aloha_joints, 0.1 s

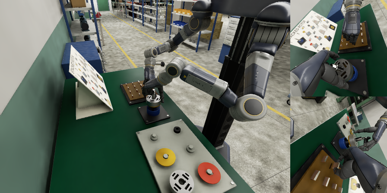R joints 72 49 -98 102 73 -55 -72, 451 -150 45, 40 0 -92, 2 100 0, 8, tips 15 31 124, 15 64 125, 6 44 70, -10 40 62, -21 39 56. L joints 34 50 -74 96 55 -69 -7, 478 21 104, -1 0 -100, -54 84 0, 92, tips 15 7 125, 24 -100 126, 6 -100 125, -10 -41 64, -22 -40 58. Torso joints 605. Base. Camera 745 612 564, -28 -77 -58, -94 35 -1
[0.598, 0.880, -1.294, 1.675, 0.966, -1.208, -0.125, 0.95, 0.015, 0.007, 0.125, 0.024, -0.100, 0.126, 0.006, -0.100, 0.125, -0.010, -0.041, 0.064, -0.022, -0.040, 0.058, 1.256, 0.861, -1.711, 1.776, 1.267, -0.954, -1.263, 0.08, 0.015, 0.031, 0.124, 0.015, 0.064, 0.125, 0.006, 0.044, 0.070, -0.010, 0.040, 0.062, -0.021, 0.039, 0.056, 0.605, 0.000, 0.000, 0.000]

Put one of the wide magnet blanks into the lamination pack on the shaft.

[0.585, 0.950, -1.226, 1.717, 1.025, -1.292, -0.089, 0.95, 0.015, 0.006, 0.125, 0.024, -0.099, 0.126, 0.007, -0.101, 0.125, -0.010, -0.041, 0.065, -0.021, -0.039, 0.059, 1.197, 0.884, -1.650, 1.892, 1.133, -0.994, -0.994, 0.00, 0.016, 0.045, 0.120, 0.017, 0.050, 0.121, 0.006, 0.044, 0.067, -0.010, 0.040, 0.059, -0.021, 0.039, 0.054, 0.605, 0.000, 0.000, 0.000]
